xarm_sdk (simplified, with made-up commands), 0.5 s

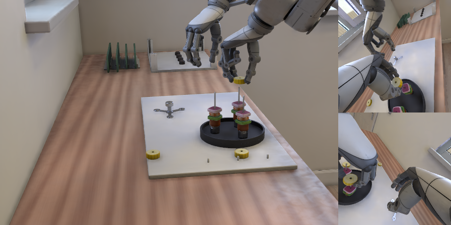R 631 -184 190, 0 0 -100, 87 50 0, 41, tips 14 22 134, 26 79 135, 7 79 135, -11 43 71. L 554 -80 162, 1 0 -100, -71 71 0, 27, tips 15 -28 134, 26 -71 135, 7 -71 135, -11 -47 60. Base. Camera 824 1085 473, -7 -94 -32, -100 8 -3
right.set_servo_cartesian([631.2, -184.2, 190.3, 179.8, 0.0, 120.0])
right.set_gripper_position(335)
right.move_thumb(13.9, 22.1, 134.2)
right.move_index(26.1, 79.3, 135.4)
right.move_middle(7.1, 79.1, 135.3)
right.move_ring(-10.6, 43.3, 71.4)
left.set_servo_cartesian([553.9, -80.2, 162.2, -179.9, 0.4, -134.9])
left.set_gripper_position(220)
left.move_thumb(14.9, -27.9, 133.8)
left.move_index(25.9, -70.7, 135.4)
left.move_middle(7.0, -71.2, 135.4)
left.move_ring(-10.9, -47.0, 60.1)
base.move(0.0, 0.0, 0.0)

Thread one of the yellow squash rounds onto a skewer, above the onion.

right.set_servo_cartesian([631.2, -184.2, 190.3, 179.8, 0.1, 120.0])
right.set_gripper_position(334)
right.move_thumb(13.7, 22.3, 134.2)
right.move_index(26.1, 79.4, 135.4)
right.move_middle(7.1, 79.0, 135.3)
right.move_ring(-10.6, 43.3, 70.9)
left.set_servo_cartesian([555.9, -81.2, 143.0, -180.2, -0.3, -135.0])
left.set_gripper_position(93)
left.move_thumb(15.9, -47.0, 128.8)
left.move_index(23.9, -60.7, 132.4)
left.move_middle(6.0, -62.2, 132.4)
